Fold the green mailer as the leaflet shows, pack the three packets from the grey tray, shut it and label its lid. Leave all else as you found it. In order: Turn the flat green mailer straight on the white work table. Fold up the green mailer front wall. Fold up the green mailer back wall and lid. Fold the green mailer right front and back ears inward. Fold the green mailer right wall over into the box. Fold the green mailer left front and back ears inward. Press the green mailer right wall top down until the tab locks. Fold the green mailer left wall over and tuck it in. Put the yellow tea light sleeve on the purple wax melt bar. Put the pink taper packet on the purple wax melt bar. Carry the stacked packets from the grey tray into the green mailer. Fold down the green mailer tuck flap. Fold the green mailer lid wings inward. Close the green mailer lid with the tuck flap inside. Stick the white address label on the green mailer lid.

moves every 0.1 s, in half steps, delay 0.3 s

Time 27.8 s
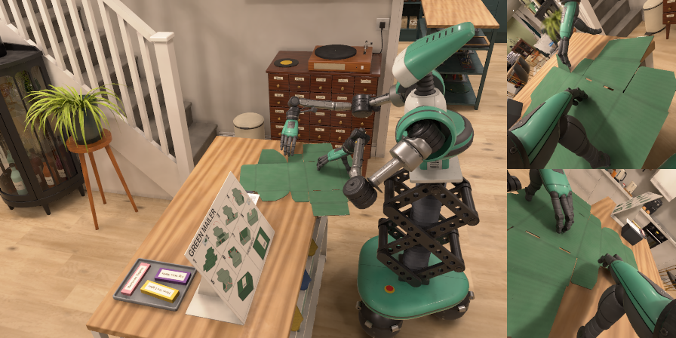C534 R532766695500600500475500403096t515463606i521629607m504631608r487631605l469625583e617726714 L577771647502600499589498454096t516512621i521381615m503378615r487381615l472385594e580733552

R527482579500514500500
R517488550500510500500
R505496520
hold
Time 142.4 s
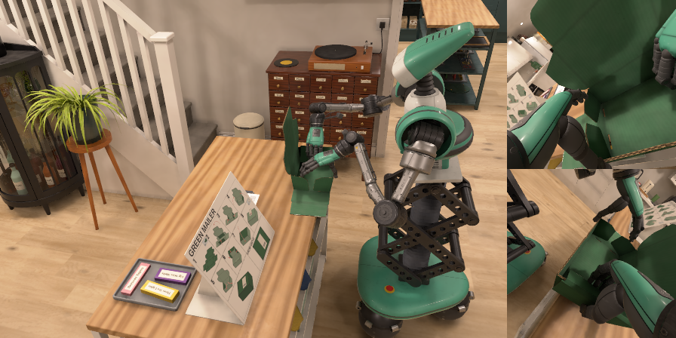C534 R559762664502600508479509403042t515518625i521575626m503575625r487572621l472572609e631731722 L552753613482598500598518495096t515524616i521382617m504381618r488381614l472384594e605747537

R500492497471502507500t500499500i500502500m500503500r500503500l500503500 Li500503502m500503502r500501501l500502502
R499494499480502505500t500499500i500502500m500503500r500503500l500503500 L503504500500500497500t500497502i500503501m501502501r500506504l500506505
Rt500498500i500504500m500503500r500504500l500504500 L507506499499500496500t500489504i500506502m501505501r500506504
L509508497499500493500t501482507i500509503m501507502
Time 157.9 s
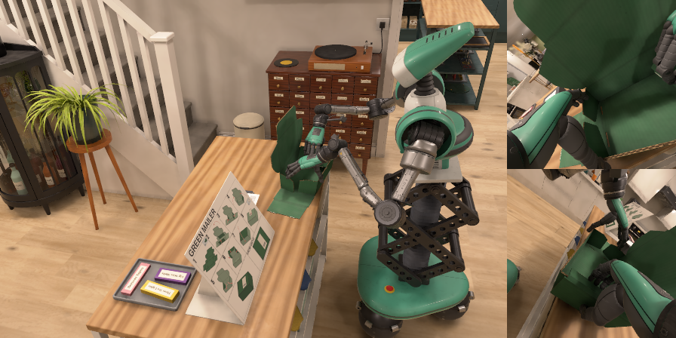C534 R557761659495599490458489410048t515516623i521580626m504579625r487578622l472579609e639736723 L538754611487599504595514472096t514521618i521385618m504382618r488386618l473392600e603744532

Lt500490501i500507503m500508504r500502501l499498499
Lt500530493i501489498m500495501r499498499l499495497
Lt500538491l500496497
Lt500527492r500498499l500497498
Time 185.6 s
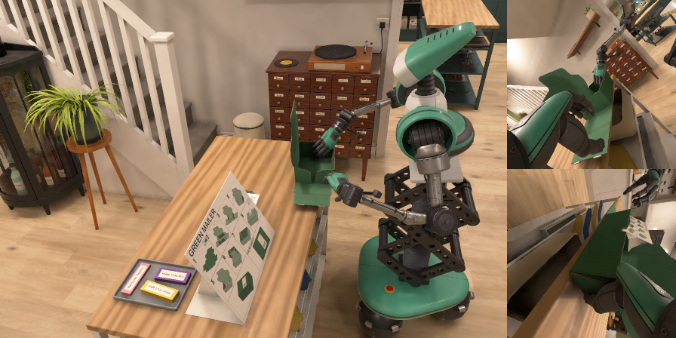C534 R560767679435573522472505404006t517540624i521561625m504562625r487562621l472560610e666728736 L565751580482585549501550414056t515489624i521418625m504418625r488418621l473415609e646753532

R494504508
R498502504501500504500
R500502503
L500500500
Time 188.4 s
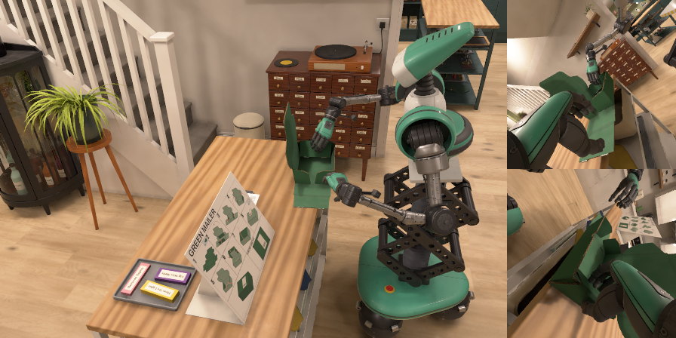C534 R561758679459590516475506403035t516525624i521576625m504573625r487572621l473574609e655726736 L564751580482585549501550414056t515489624i521418625m504418625r488418621l473415609e645753532

R499500499497498491500t499500500 L489486502503494489500t500496500m500501500l500502500
R496500498494496484500i500501500 L479472503508486476500t500498500l500501500
R493500501489496480500t500501500i499500500 L472464505511482468500m500501500l500501500
R492500500487496480500t500501500m500501500 L470462503511482468500t500501500e462500497
R492500500487496480500t501500500i500501500m500502500r500502500l500502500 L472462505511482468500
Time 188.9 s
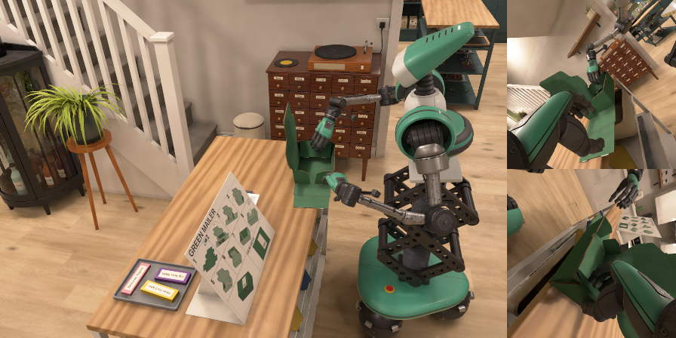C534 R561758678461591515476506403036t515524624i521577625m504573625r487571621l473573609e654726736 L563750580483585550503551414053t515487624i521419625m504419625r488418621l473416609e644753531

R492498500488496478500t500501500i500499500m500501500r500501500l500501500 L472462505511480468500
R494500500488496478500t500500499i500501500m500501500r500502500l500502500 L472462505511480468500
R493498498488496478500t500499500m500501500 L472462505511482468500
R493500498489496480500i500501500 L473464503511482468500
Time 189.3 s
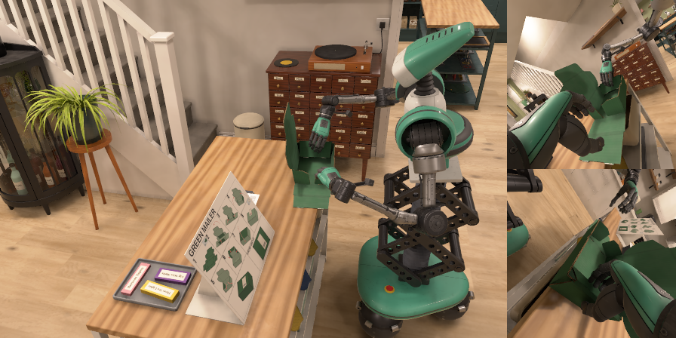C534 R560758678473596506479501402038t515523624i520577625m504574625r487571621l473573609e649727734 L558742582496584555525554420052t515487624i521420625m504419625r488419621l473417609e637752530

R492500500488496481500t500499500m500502500r500502500l500502500 L472464502511480468500
R483506499486496483500t500498500m500503500r500503500l500503500 L472464505510480469500
R475512499488498487500t500498499i500499500m500503500 L473464506510482469500
R477512499492498491500 L470464509511482468500
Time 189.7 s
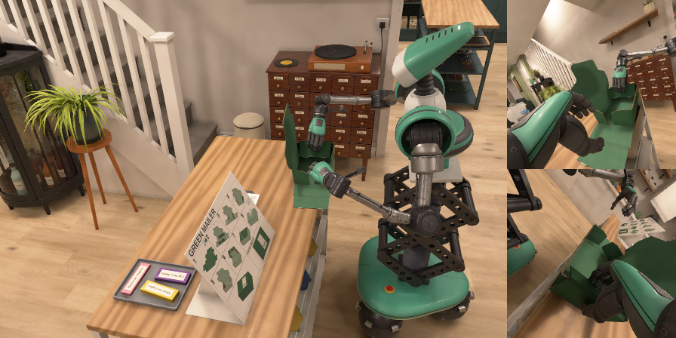C534 R560758678488599498482495402041t515521624i520578625m504576625r487573621l473575609e643728731 L553735583507579561548551428052t515487624i521420625m504420625r488419621l473417609e630751528

L468466510511480468500
L467466520511480468500
Rt500502500m500499500 L465468527511482468500
L460470537511482468500
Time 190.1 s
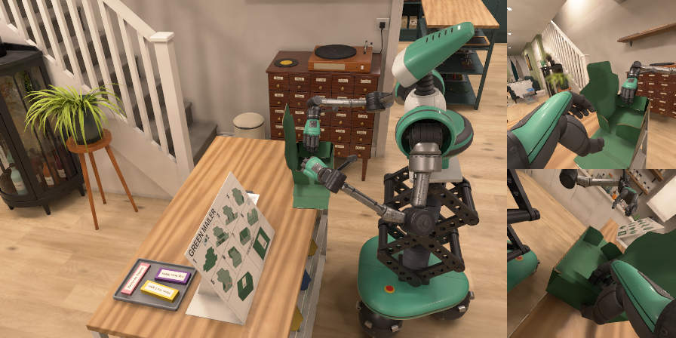C534 R556760677498599489483489402045t515518624i520578625m504579625r487576621l473578609e637729728 L547727584516572568567543439052t515487624i521420625m504420625r488419621l473417609e624749527

L459472544510480469500
Rt500502500 L459474547510480469500
Rt500503500 L459474547511480468500
Ri500499500 L457474548512480469500
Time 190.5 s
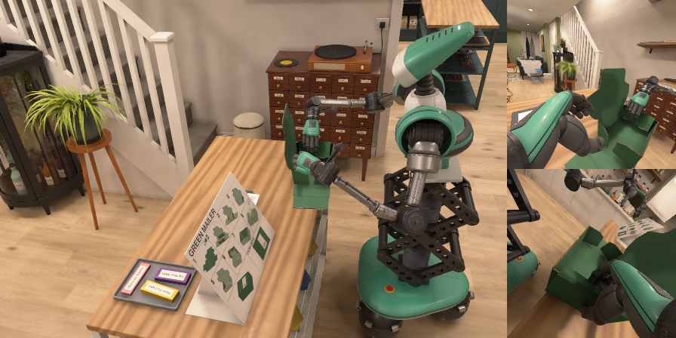C534 R556760677498599489483489402045t515518624i520578625m504579625r487576621l473578609e636729727 L540720590522562576582530452052t515487624i521420625m504420625r488419621l473417609e616746526

L457472548512480469500
Ri500498500 L457474548511480468500
L459472549511480468500
Rt500503500m501498499 L459474549511480468500
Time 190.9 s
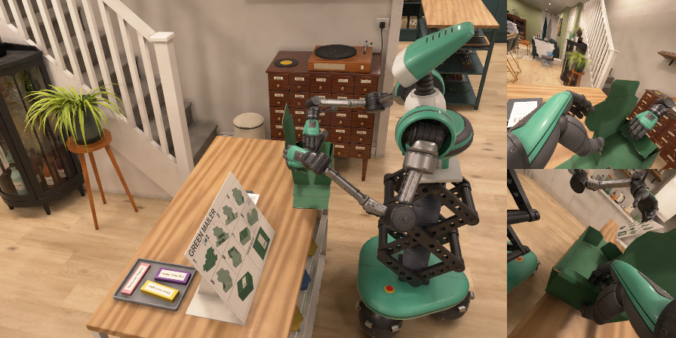C534 R556760677498599489483489402045t515519624i520578625m504579625r487576621l473578609e636729727 L532715600524551583593513465052t515487624i521420625m504420625r488419621l473417609e608743527

Rm500499499 L461474547511482471500
Rm500499500 L473482530506488480500
L488492514
Rt499503500
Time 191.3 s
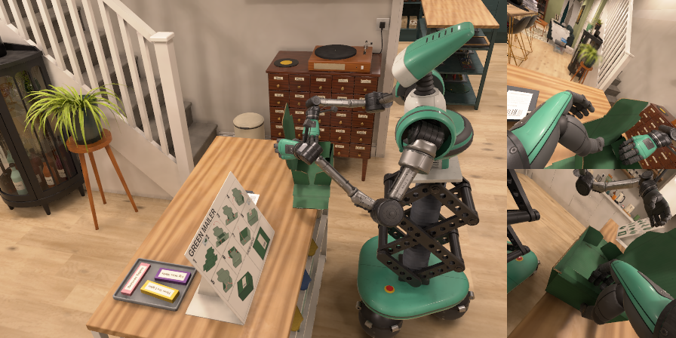C534 R556760677498599489483489402044t515519624i520577625m504578625r487576621l473578609e636729727 L523709610523538589597494478052t515487624i521420625m504420625r488419621l473417609e598740531

L501500499500498500500
hold
hold
Rt500504500i501498500
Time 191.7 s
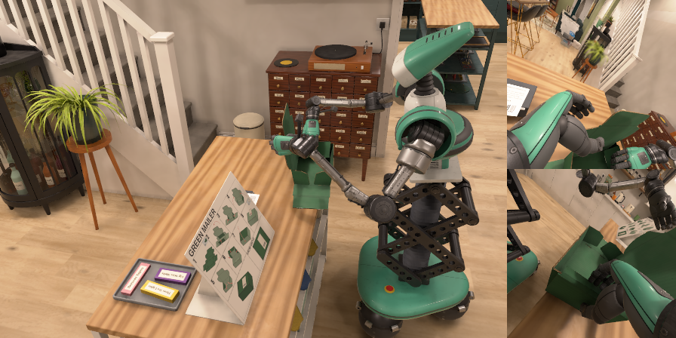C534 R556760677498599489483489402044t515519624i520577625m504578625r487576621l473578609e636729727 L519706614521534592597486483052t515487624i521420625m504420625r488419621l473417609e594738534

L500500511
L499500537
L501498559
L506498568
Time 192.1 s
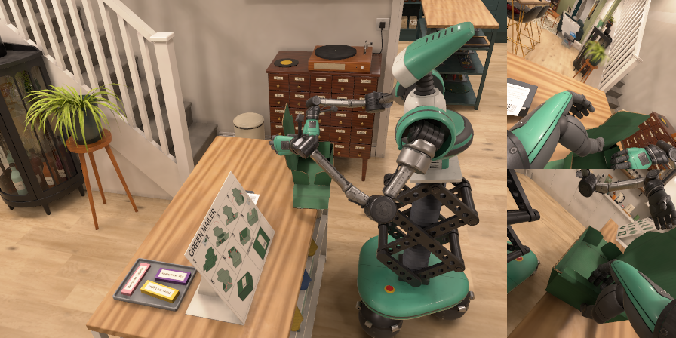C534 R556760677498599489483489402043t515520624i521577625m504578625r487576621l473578609e636729727 L519706614521534592598485483052t515487624i521420625m504420625r488419621l473417609e594738534

Rt500503499i499499500m500500501 L510500567499500499500
L515500566
Rm500499500 L521498552501500501500
Rm500500499 L534496525501500504500
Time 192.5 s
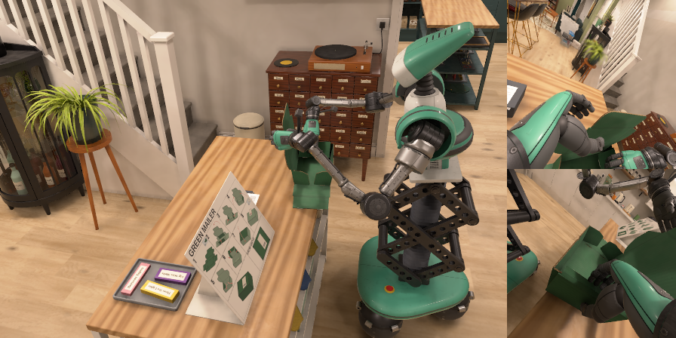C534 R556760677498599489483489402043t515520624i521577625m504578625r487576621l473578609e636729727 L520706625521534592597485483052t515487624i521420625m504420625r488419621l473417609e591738538

L547496500503500509500
Rt500502500 L553494489502500514500
L554498491502500517500e542524480
L554500491504500519500e544526483
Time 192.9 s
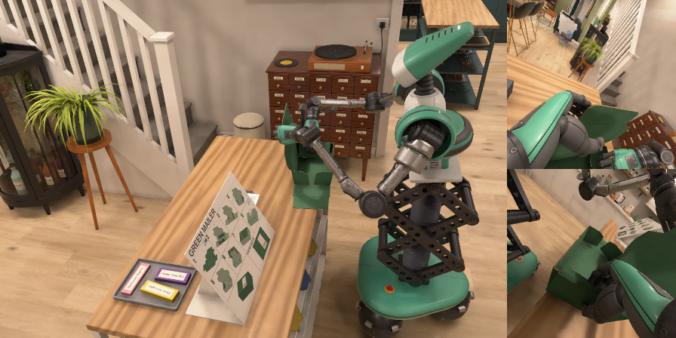C534 R556760677498599489483489402043t515520624i521578625m504579625r487576621l473578609e636729727 L525706634521534592598487483052t515487624i521420625m504420625r488419621l473417609e590740542

R500502500504500499500t501500500i500499500r500499500l500499500 L544502495502500514500e540520484
R497504494510500499500t501497500i501498500m500497500r500501500l500501500 L524500497e522510491
R496506493517500498500t500499500i501500500m500495500r500499500l500499500 L507498499500502503500e506502497
R497510497521500497500t500506499i500497500m500499500r500497500l500497500 Lm501500501e501502499
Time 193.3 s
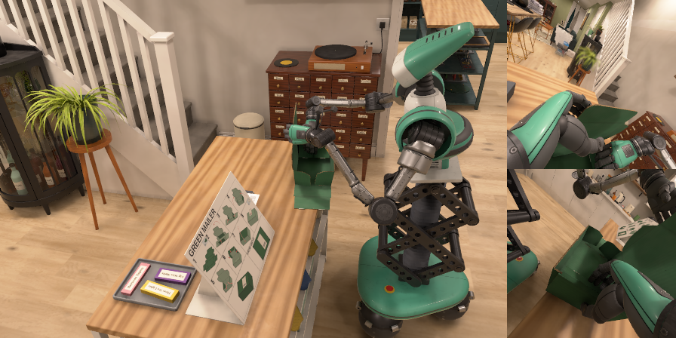C534 R556760677498599489483489402043t515521624i521578625m504579625r487576621l473578609e636729727 L536706632516534593599499484052t515487624i521420625m504419625r488419621l473417609e598744538

R499510501519500496500t500510499m500501500
Rt500508499
Ri500497500m500498500 Lm500501500
Rt500505500
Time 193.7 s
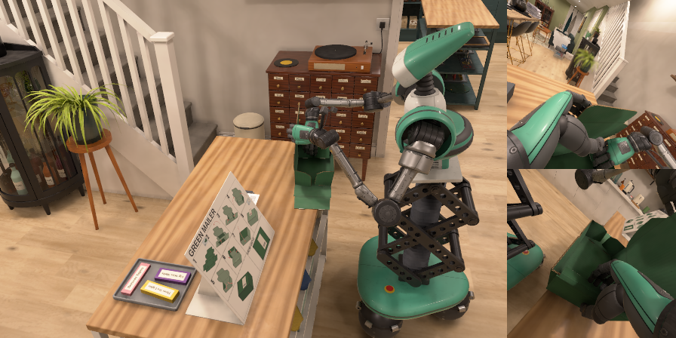C534 R555761677500600501483501401042t515520624i521576625m504577625r487574621l473576609e634728727 L538706631516534593599501483052t515487624i521420625m504419625r488419621l473417609e601745537

hold
R500506500503500500500t500506499
R500508500507500499500
R500512500511498498500
R500514500513498496500
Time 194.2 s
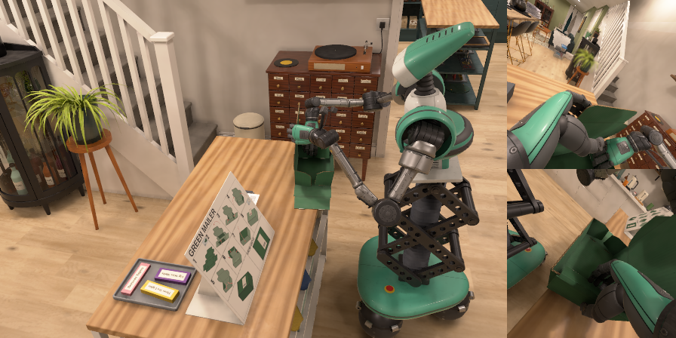C534 R555761677500600503483503401041t515521625i521576625m504578625r487574622l473575609e633727727 L538706631516535592598501483052t515487624i521420625m504419626r488419621l473417609e601745537

R500518503513498496500 Lm499500499
R501520504513500496500
R503522506516500496500i500498500
hold
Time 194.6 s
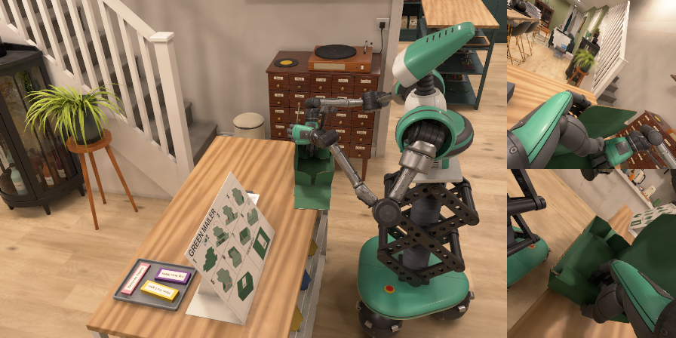C534 R555761676501600509485509402041t516520624i521576625m504578625r487574621l473575609e631727726 L538706631516535592598501483052t515487624i521420625m504419626r488419621l473417609e601745537

R501520507
hold
hold
L484500504500498494500
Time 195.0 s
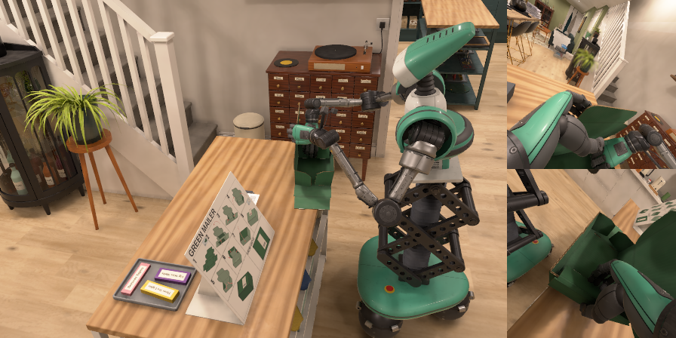C534 R555762676501599515485514402043t516520624i521576625m504578625r487574621l473575609e630726726 L538706631516534593598501483052t515487624i521420625m503419625r488419621l473417609e601745537

L472500505499498490500
L463500504498498486500
L463500504498498486500
L463500504498498486500
L465500500498498486500
L466500475
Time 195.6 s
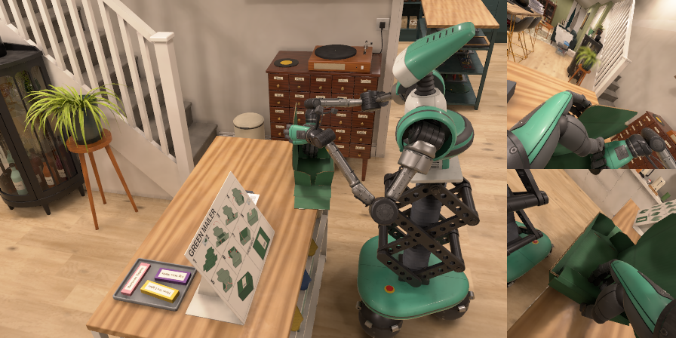C534 R555762676501599514485514402043t516520624i521576625m504578625r487574621l473575609e630726725 L534705631517534592599495484052t515487624i521420625m503419625r488419621l473417609e598744539

L468502445499500496500
L475502423
L482502419
L485500419
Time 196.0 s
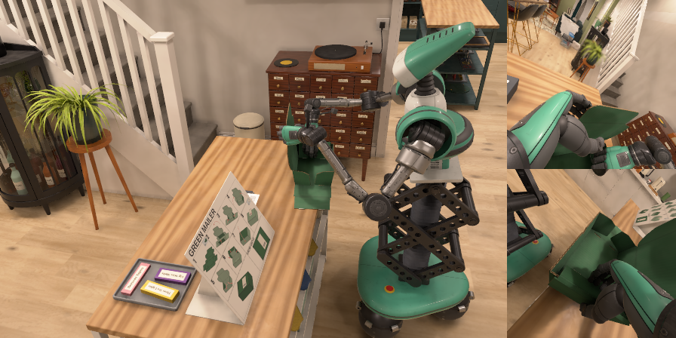C534 R555762676501599514485514402043t516520624i521576625m504578625r487574621l473575609e630726725 L527705630519533592598486485052t515487624i521420625m503419625r488419621l473417609e593741540

L489502426497500500500t500503500i500497500m501497500r500497500l500497500
L513508447484504504500t500504500i500496500m501496500l500496500
L542514472471506507500
L559516487464508511500
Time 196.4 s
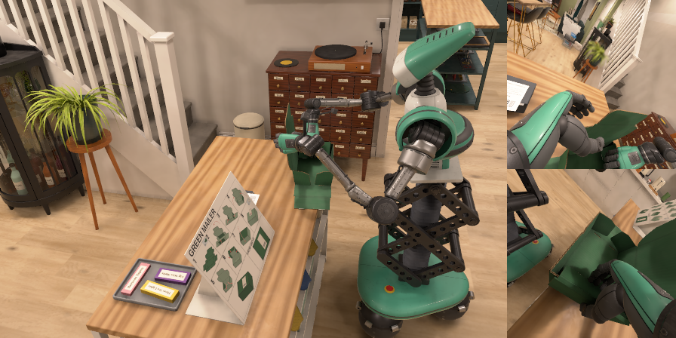C534 R555762676501599515485514402043t516520624i521576625m504578625r487574621l473575609e630726726 L523706614519534592598486485052t515487624i521420625m503419625r488419621l473417609e596739533

L563518491461508511500
L561518492461508511500
L558520495461508511500
L555524506461508511500
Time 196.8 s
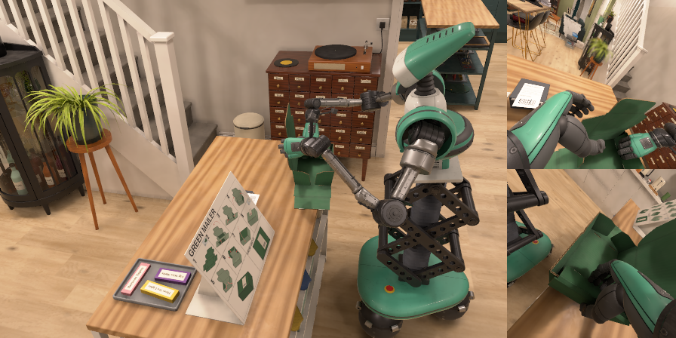C534 R555762676501599515485514402043t516520624i521576625m504578625r487574621l473575609e630726725 L530708605520549585598488484060t515490624i521416625m504416625r488416621l473413609e600736525

L552530523461510511500
L548536543461510511500
L543540553461508511500
L543542558461508511500
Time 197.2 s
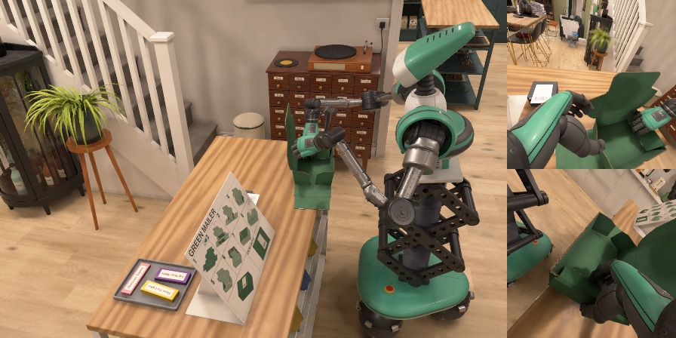C534 R555762676501599515485515402043t516520624i521576625m504578625r487574621l473575609e630726725 L542714603519571568598492482060t515490624i521416625m504415625r488416621l473413609e603731518

L543542558463508510500
L543542558463508510500
L543544561461508511500
L543550569463508513500
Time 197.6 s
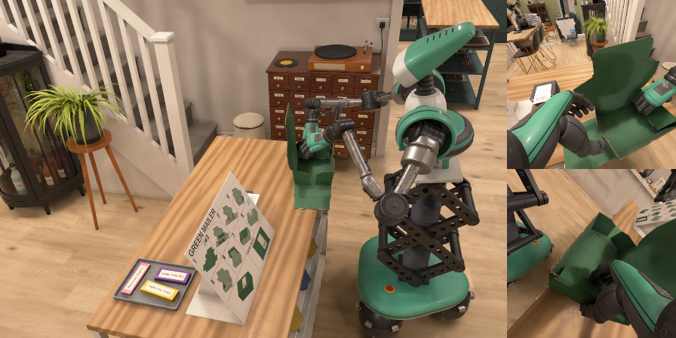C534 R555762676501599515485515402043t516520624i521576625m504578625r487574621l473575609e630726725 L552722612515588545597494478060t515490624i521416625m504415625r488416621l473413609e596726519

L542558578464508511500
L539568584467506509500
L537576581471506507500
L526590560481504506500
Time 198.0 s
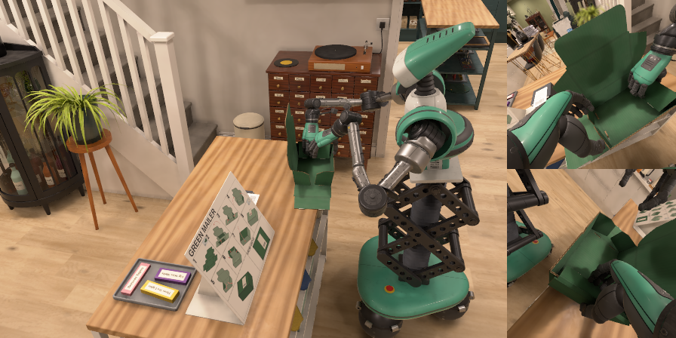C534 R555762676501599515485515402043t516520624i521576625m504578625r487574621l473575609e630726725 L560730621510597523597496475060t515490624i521416625m504415625r488416621l473413609e585727533

L516604535490502507500
L507614513497502506500
L501610504501502504500e528524468
L499580499
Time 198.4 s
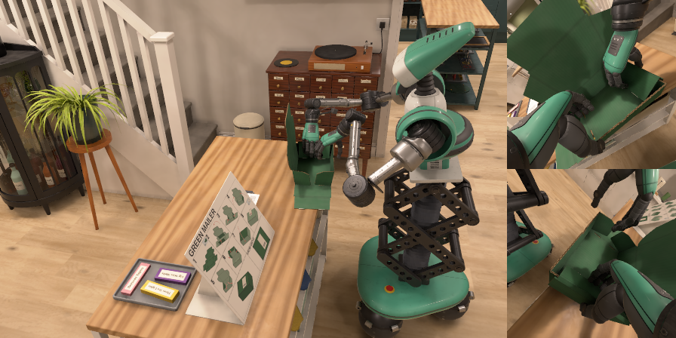C534 R555762676501599515485514402043t516520624i521577625m504578625r487574621l473575609e630726725 L568746637503600501596497471060t515490624i521416625m504415625r488416621l473413609e579731552

L497544500
L499524501
L499518501
L497514500498500489500
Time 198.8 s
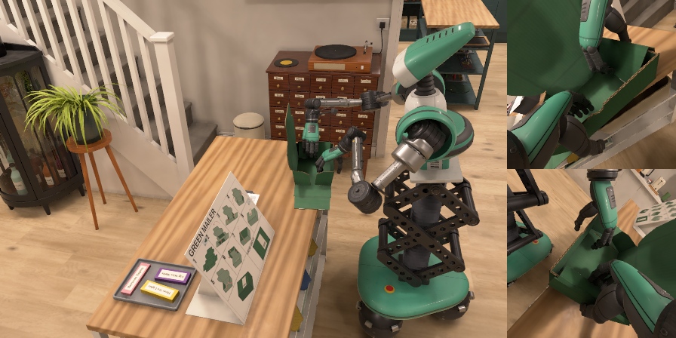C534 R555762676501599515485515402043t516520624i521576625m504578625r487574621l473575609e630726726 L569767639500600499596500471060t515490624i521416625m504415625r488416621l473413609e584736548

L494510503492500477500m500500501
L491508503490500468500i500499501
L494506503488500467500m499500501
L494508503487500466500i501497501
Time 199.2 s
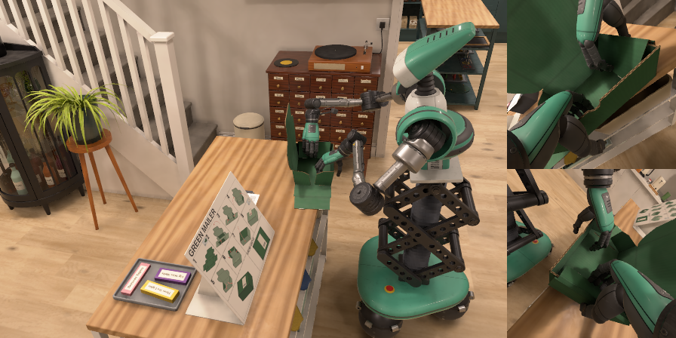C534 R555762676501599515485515402043t516520624i521577625m504579625r487574622l473575609e630726725 L568768639500600501596500471060t515490624i521416625m504415624r488416621l473413609e585737547

L494508503487500466500
L494508500488500467500m500499501
L496508501490500468500i501496501
L497510500491500476500
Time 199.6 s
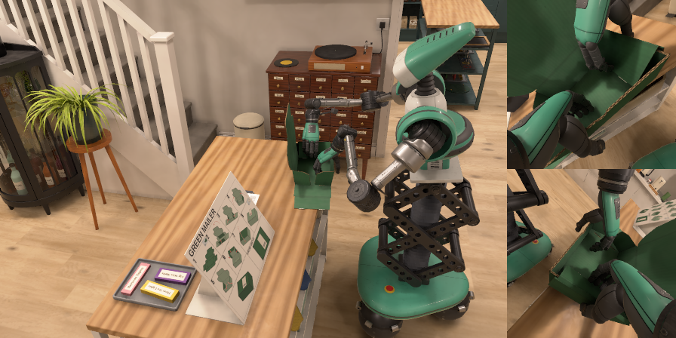C534 R555762676501599515485515402043t516520624i521577625m504578625r487574621l473575609e630726725 L567767639518598495594481472059t515491624i520418625m504416625r488416621l473413609e583736551

Lt499496500i501497500
L500516500496502490500t500494500i501501500m500501499r500504500l500504500
Lt500489500i500504500m500503499r500505500l500506500
Lt500487500i500505500
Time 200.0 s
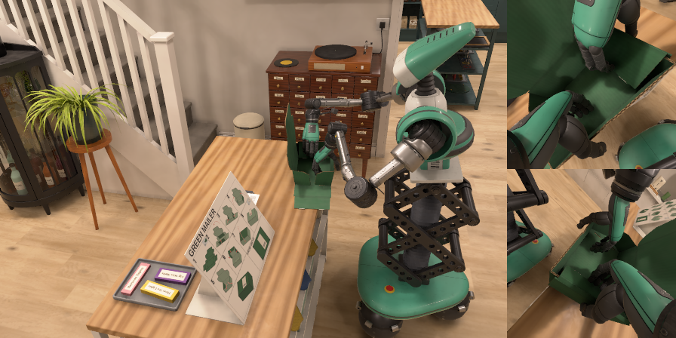C534 R555762676501599515485515402043t516520624i521577625m504579625r487574621l473575609e630726725 L567765639533594491590465473065t515495624i520415626m504415626r488416621l473413609e582735555

R501516507499500496500 Lt500490500
R501510507492500497500 Lt500494501i501502501
R500502506485502498500t500504500i500499500m500499500r500499500 Lt500497501i501499501m500499500
R498496504482502501500t501500500i500499500m500500499r500499500 Lt500497500
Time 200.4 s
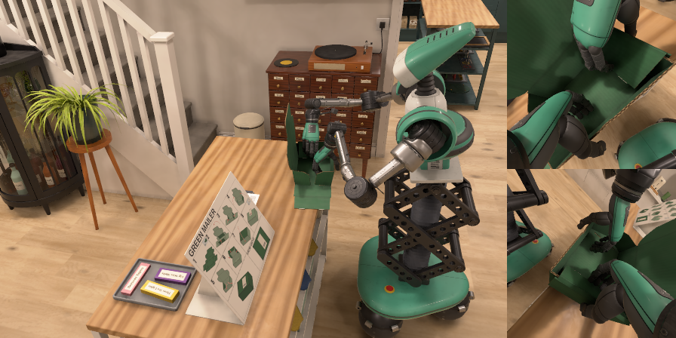C534 R555762676501599515485515402043t516520624i521577625m504579625r487574621l473575609e630726725 L567765639534594490589465473060t516492624i520417625m504418625r488420621l473419609e582736555

R499494501483500502500i500499500 Lt500496500i501498500
Rm500499500 Lt500498500
R500498500497500500500t500501500 Li501495500
Rm500497501 Lm500498501
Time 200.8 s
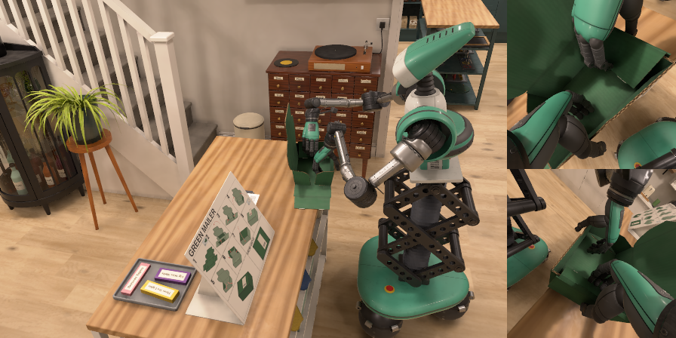C534 R556761677501600506484506401042t515520624i521577625m504578625r487574622l473575609e632727726 L567765639534593490589464473059t516493624i520420625m504417625r488421621l473419609e582736555

Rm500498500
Rt500502500
Lt500500501
Rr500501500
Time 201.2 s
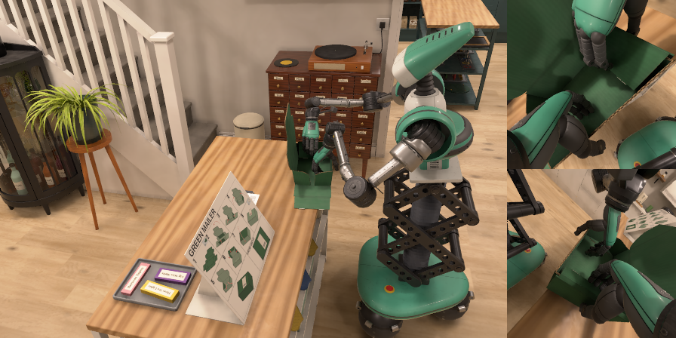C534 R555761676500600501484501401043t516519624i521577626m504577625r487574622l473575609e633728727 L567766639535593490589463473057t516491624i521421625m504418625r488421621l473419609e581736556

R498502504 L503514497
Rt499501500i500497500m501500500r501500500l500501500 L503518497t500499500
R498504504507500499500t500506499m500499500r501497500l500498500
R500508503511500498500t500508499i500496499m500498500 Li500494501m500497501
R499510501513500496500i500496499r500497500
R499510501511500498500t500506499i500495499m500497500l500498500
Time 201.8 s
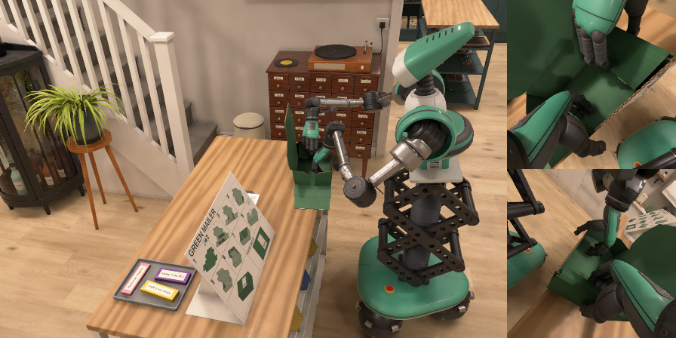C534 R555761677500600501484501401042t516519625i521576626m504576625r487574622l473575609e633728727 L567766639535593490589463473058t515493625i521422625m504419625r488421621l473419609e581735556

R499512501510500499500t500507499i500495500
R500514503509500497500t500508499i500495500m500497500r500498500
R498512504506500497500t501510498i500495499l499499500
R498512504t501511498i500494499m500496500r500498499 L503518497
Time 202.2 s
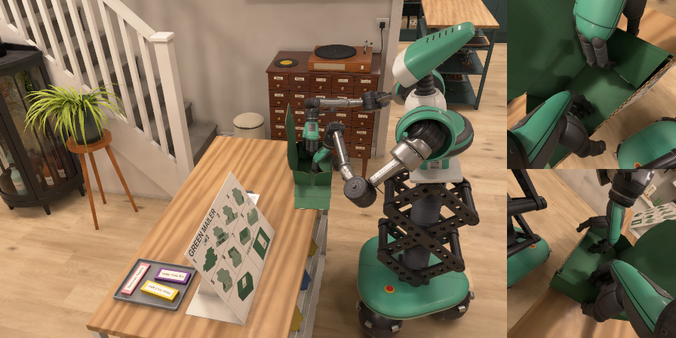C534 R556762677501600509484509402035t515524624i521574625m504575625r488571622l473573609e631727726 L567766640535593490589464473057t515492625i521422625m504419625r488421621l473419609e582735556

Rt501511497m500496499l500499500
Rt501512497i500494499
Rt501513497i500493499m500496499
R500510506t501514497m500495499
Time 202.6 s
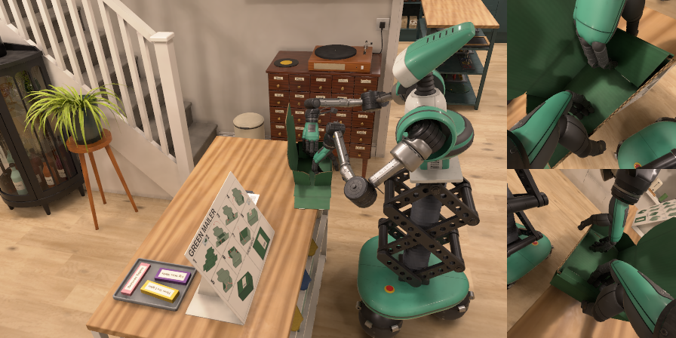C534 R556762678502599513485513402033t515525624i521572625m504574625r488570621l472571609e631726726 L567766640535593490589464473057t515492625i521422625m504419625r488421621l473419609e582736556

R500510508504500499500t501515496i499492499
R500510511506500497500t501516496m500494499
R500512511509500497500t501516496i500490498
R500516511509500497500t501516495i500489497m501492498r500497500
R500518511509502497500t501517495i500488497
R500518511509502497500t501518495i500487498
